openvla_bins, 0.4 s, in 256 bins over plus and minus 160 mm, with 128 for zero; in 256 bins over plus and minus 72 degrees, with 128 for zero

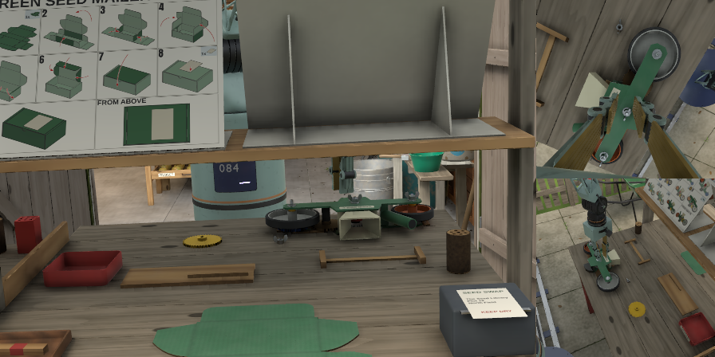R 174 6 1849, 4 98 20, -29 -18 94, 32. Camera 1363, -5 -98 -21

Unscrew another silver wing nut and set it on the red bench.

148 125 139 128 133 128 46
